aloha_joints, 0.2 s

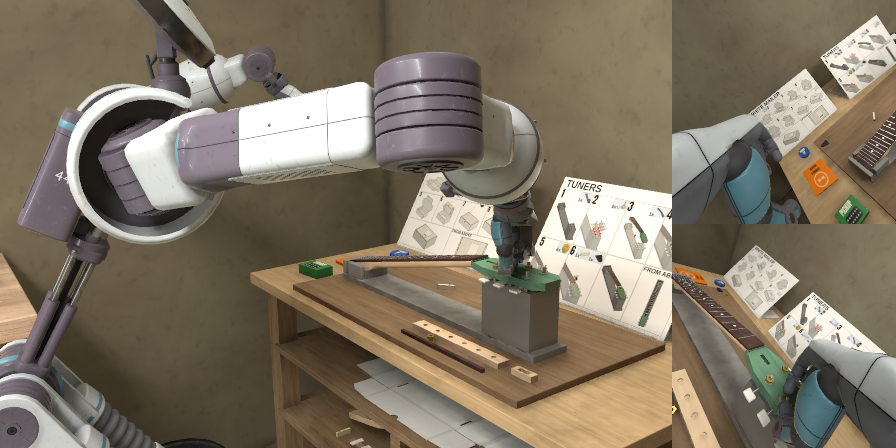R joints 140 59 -123 114 79 -35 22, 720 -209 168, 6 2 -100, 79 61 6, 4, tips 24 41 133, 26 76 136, 9 54 90. L joints 115 97 -67 121 85 -73 26, 562 517 351, 1 0 -100, -100 0 -1, 42, tips 22 -16 147, 21 -101 148, 9 -55 93. Torso joints 424. Base. Camera -19 -1274 566, 33 92 -23, 94 -35 -4
[2.004, 1.694, -1.167, 2.115, 1.482, -1.268, 0.454, 0.35, 0.022, -0.016, 0.147, 0.021, -0.101, 0.148, 0.009, -0.055, 0.093, 2.447, 1.034, -2.141, 1.985, 1.383, -0.605, 0.388, 0.03, 0.024, 0.041, 0.133, 0.026, 0.076, 0.136, 0.009, 0.054, 0.090, 0.424, 0.000, 0.000, 0.000]

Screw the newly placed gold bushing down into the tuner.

[2.002, 1.693, -1.170, 2.115, 1.480, -1.267, 0.455, 0.35, 0.021, -0.016, 0.147, 0.021, -0.101, 0.148, 0.009, -0.055, 0.092, 2.360, 1.044, -2.044, 1.903, 1.710, -0.612, -0.099, 0.01, 0.024, 0.043, 0.133, 0.027, 0.073, 0.135, 0.008, 0.054, 0.092, 0.426, 0.000, 0.000, 0.000]
